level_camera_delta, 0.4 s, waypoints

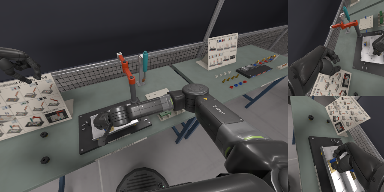R -207 528 253, -8 99 7, -93 -10 36, 21, tips 15 30 124, 24 64 125, 6 66 125, -10 41 63, -22 40 56. L -423 246 319, 0 100 0, -44 0 -90, 12, tips 15 -33 125, 24 -60 126, 6 -61 125, -10 -40 66, -22 -39 60. Base. Head -9 47. Camera 617, 0 73 68, 100 0 0

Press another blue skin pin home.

R491474504500500500499t500500500i500500500m500499500r500500503l501500502 L500500500500500500499t500500500r500500500l500500499 B500500500
